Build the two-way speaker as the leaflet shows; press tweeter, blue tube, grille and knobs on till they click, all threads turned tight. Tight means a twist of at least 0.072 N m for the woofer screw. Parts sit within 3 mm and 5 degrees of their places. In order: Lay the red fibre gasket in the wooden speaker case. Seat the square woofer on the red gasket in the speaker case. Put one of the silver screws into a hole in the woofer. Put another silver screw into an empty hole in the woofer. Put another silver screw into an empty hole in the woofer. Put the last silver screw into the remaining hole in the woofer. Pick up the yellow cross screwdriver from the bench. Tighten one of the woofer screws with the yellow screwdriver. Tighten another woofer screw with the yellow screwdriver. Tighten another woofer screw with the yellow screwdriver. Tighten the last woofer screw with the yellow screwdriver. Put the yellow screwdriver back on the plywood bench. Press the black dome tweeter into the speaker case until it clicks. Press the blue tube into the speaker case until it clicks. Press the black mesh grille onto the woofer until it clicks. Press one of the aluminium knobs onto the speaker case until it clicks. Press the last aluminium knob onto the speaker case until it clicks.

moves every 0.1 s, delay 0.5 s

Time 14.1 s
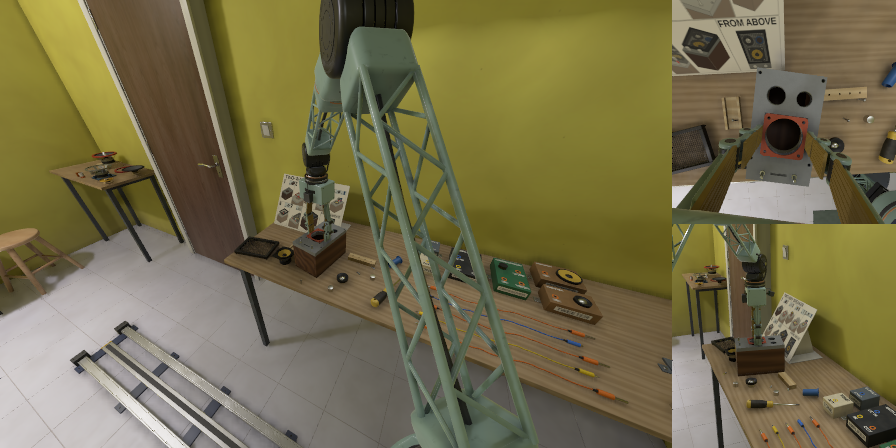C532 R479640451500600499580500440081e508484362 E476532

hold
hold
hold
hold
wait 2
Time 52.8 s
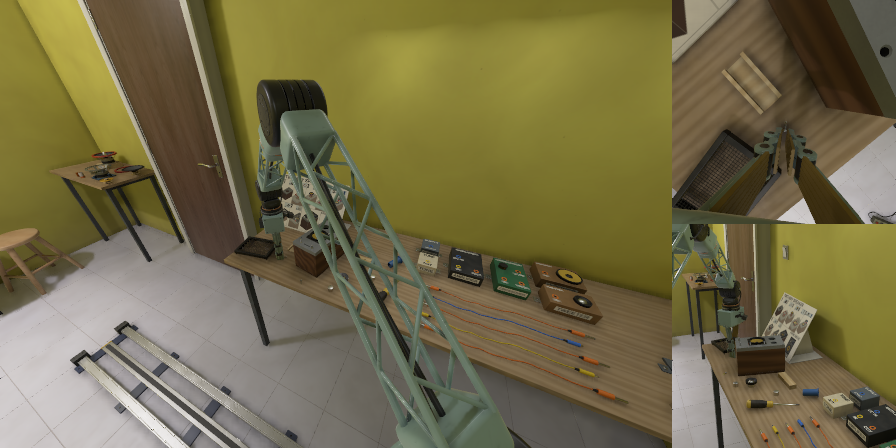C532 R431675454500600500526500403007e475514376 E476532

R515458503485499530500
R516461503487497532500
R519465501489496533500
R522469500491496533500
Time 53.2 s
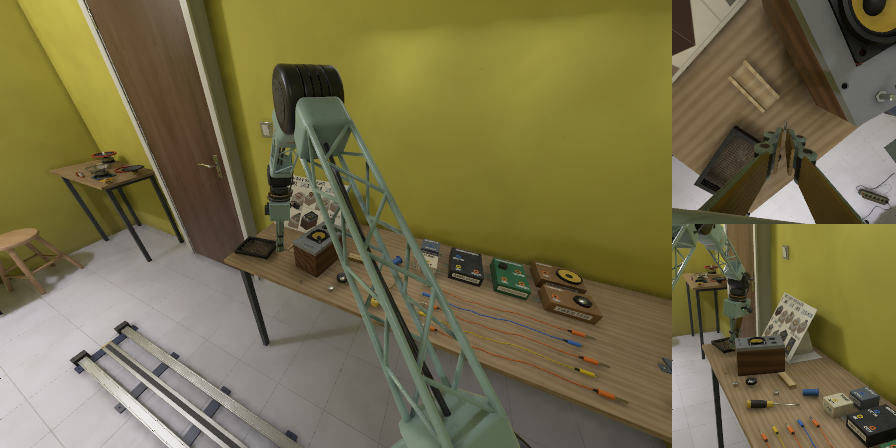C532 R434660455485598490524494403007e484508376 E476532

R526473498492496533500
R531478496493496533500
R540484495493497533500
R547493494492498531500
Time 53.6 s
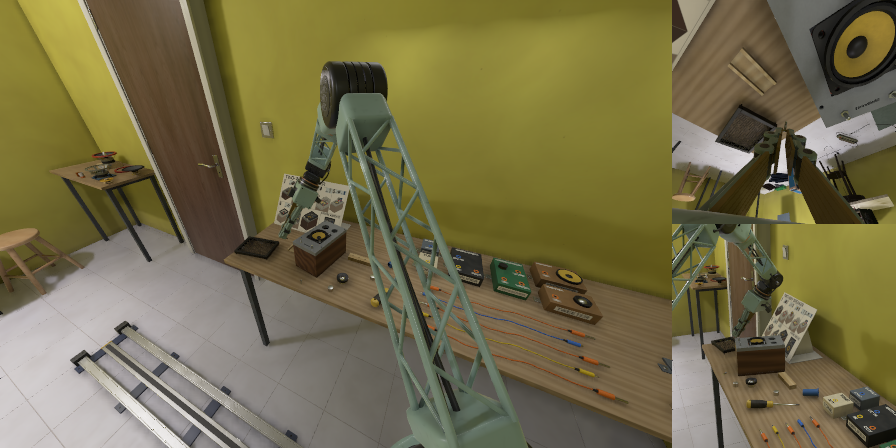C532 R440643456448581473531488406007e506507383 E476532

R547505493491498524500
R540513493491498516500
R523513496494498508500
R508509499
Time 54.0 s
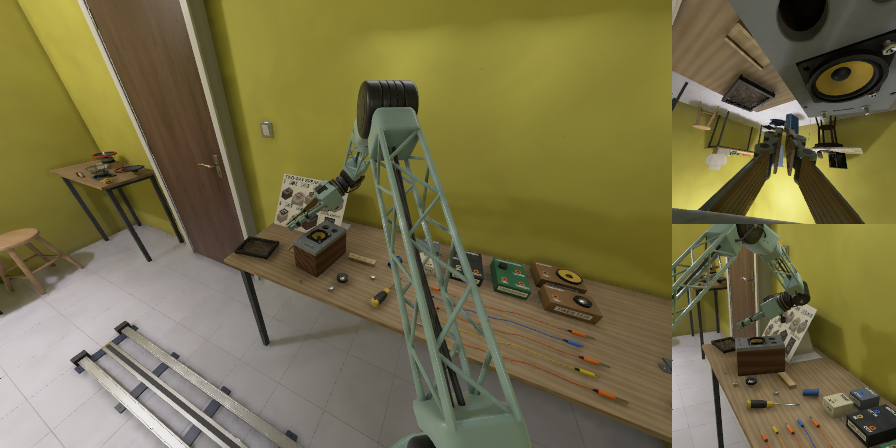C532 R453631454420547464539497408007e526515393 E476532

R499505499500499500500
hold
hold
hold
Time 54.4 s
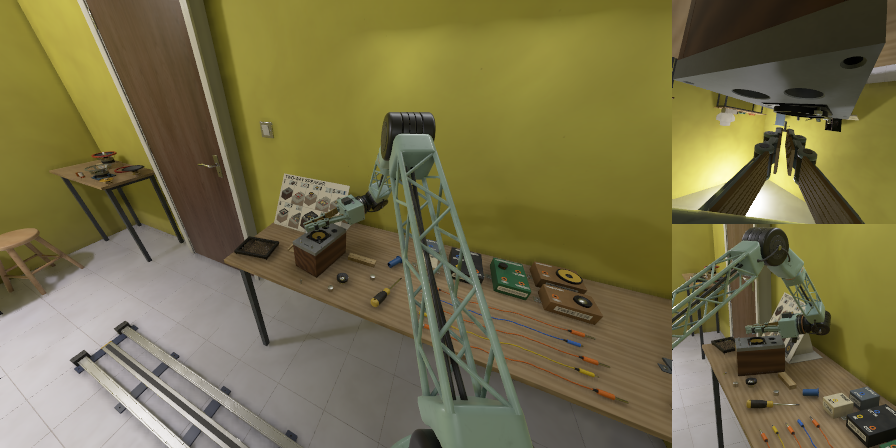C532 R471633452410517460540499409007e544531403 E476532

hold
hold
R501502500
R501503500
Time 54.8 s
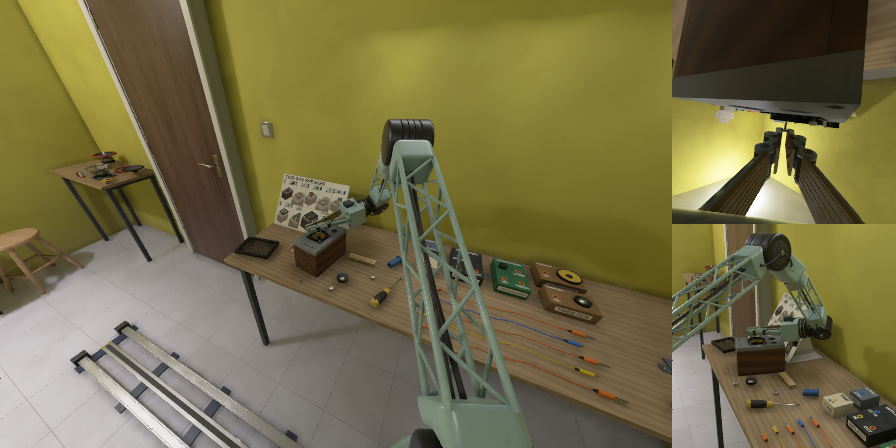C532 R471635451410516459541498409007e545536405 E476532

R501504501
R500504500
R500504500
R500503500
R500504500
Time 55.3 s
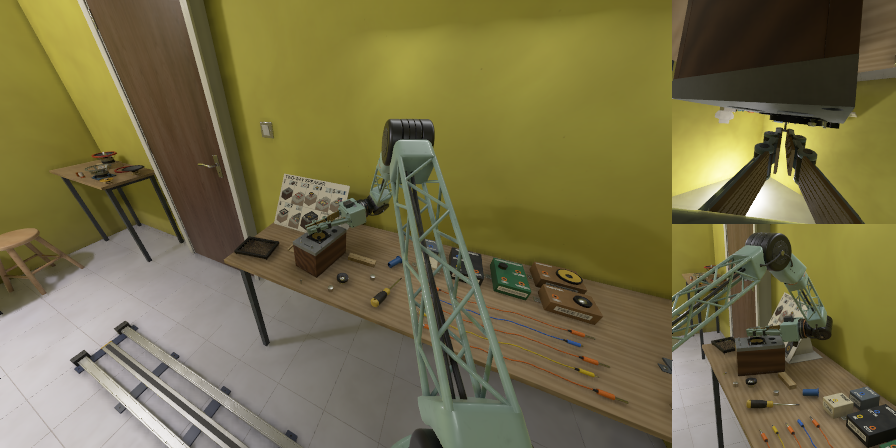C532 R472636451410516459541498409007e545536405 E476532

R500500500
hold
hold
hold
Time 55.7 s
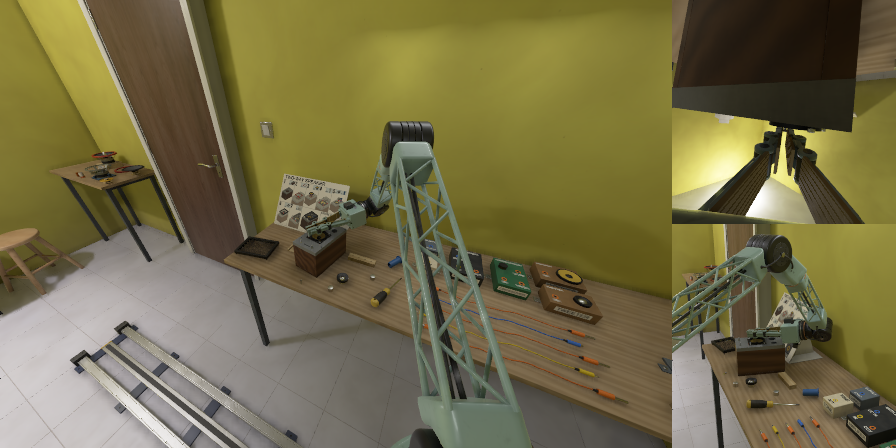C532 R472637452410516459541498409007e545537406 E476532

hold
hold
hold
R500499500
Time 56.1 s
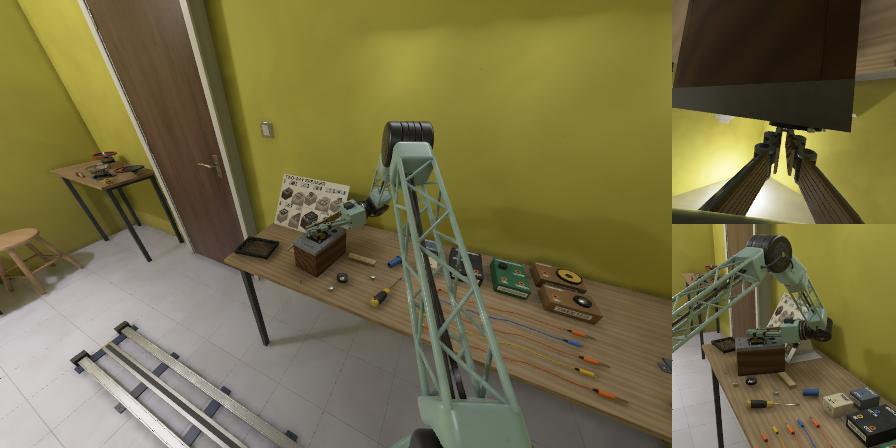C532 R472637452410516459541498409007e545537406 E476532

R500497500
R499498500
R498499499
R498500499
hold
R500502500
